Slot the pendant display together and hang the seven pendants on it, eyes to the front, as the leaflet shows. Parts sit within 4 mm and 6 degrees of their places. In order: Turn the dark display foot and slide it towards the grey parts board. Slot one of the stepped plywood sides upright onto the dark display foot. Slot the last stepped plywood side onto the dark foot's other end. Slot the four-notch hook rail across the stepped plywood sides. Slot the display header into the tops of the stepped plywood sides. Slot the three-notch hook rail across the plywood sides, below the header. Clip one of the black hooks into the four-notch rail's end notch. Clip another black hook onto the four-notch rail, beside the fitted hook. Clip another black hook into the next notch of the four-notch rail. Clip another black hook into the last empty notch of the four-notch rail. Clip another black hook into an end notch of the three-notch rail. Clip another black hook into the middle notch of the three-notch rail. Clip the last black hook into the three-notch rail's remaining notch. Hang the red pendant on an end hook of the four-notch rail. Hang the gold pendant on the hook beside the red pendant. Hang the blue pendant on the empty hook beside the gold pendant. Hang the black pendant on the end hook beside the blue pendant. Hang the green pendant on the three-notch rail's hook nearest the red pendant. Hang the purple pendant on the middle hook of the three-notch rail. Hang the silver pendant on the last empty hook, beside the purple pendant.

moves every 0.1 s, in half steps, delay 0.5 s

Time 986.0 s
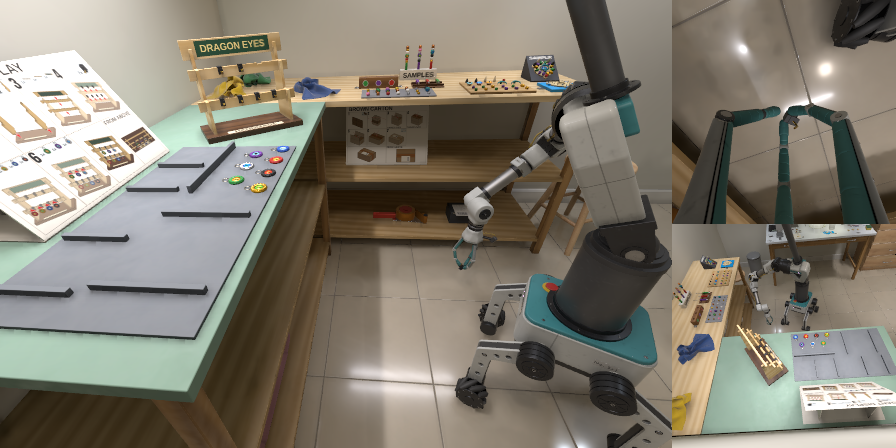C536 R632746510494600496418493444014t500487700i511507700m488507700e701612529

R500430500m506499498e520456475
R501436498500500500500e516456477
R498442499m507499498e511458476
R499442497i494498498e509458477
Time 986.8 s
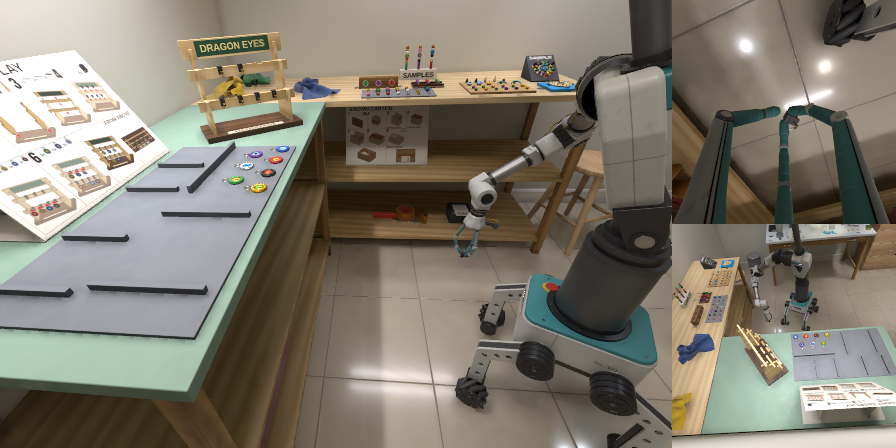C536 R631728511493600497418493444014t500487700i512507700m488507700e707599521

R501442498m507498498e507454478
R501442498e506454480
R501442496e506454480
R502440497e508452481
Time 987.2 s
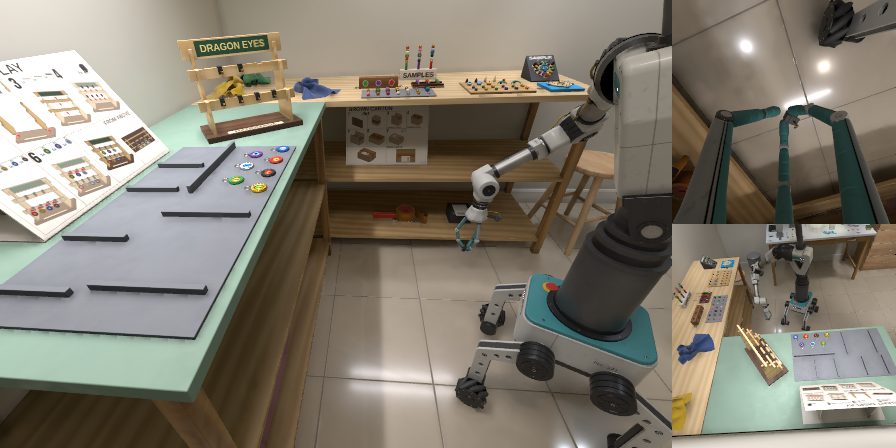C536 R631719511493600497418492444013t500487700i512506700m489507700e709592518

R504438498m507499498e508452481
R501440498e505452482
R502442497e505452482
R502442497e502452482
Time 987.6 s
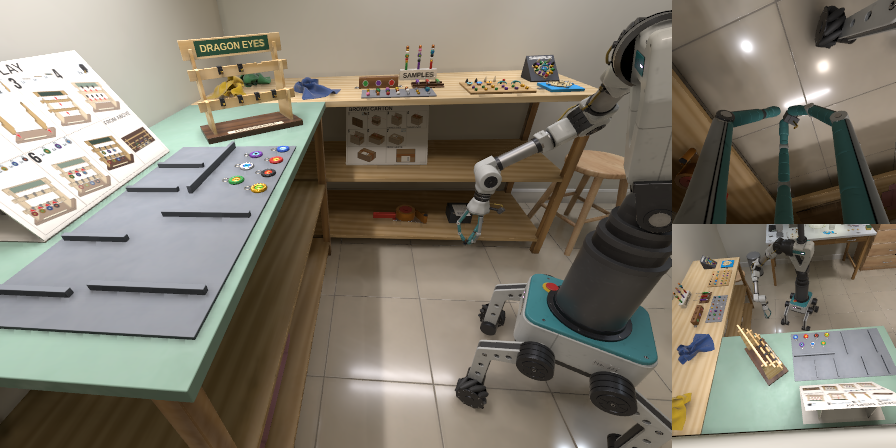C536 R631710511493600497418492444013t500487700i512506700m489506700e710585515

R502440497i492499498e504450483
R502438497e504450483
R502440497e504452483
R502442497498500499500e502452482
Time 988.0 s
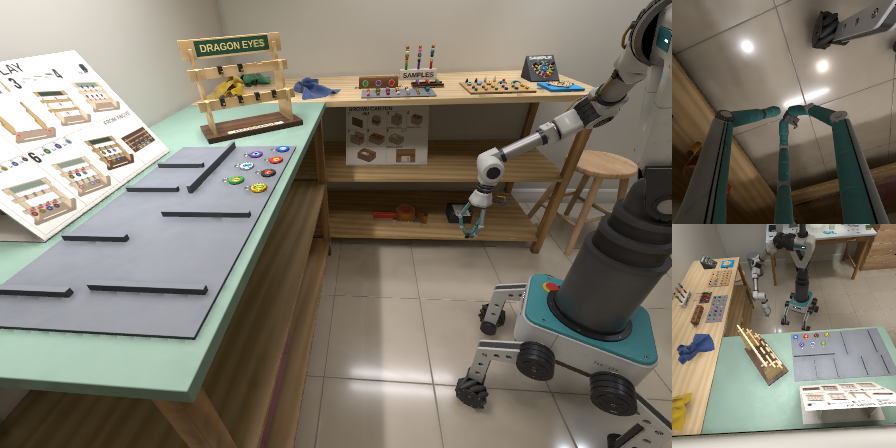C536 R631701510493600497418492444013t500487700i512506700m489506700e711578512

R504442498e501452484
R504442498e501450484
R505446496e501452484
R503454495m507500498e498456482
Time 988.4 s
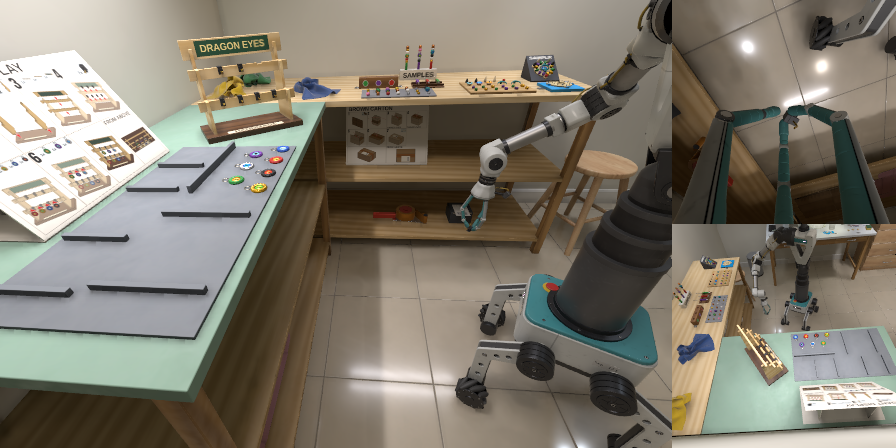C536 R631692510493600497418493444013t500487700i511506700m489506700e712570510

R503466495501500498500e498468482
R502476497e497480486
Re500492490
R501492498
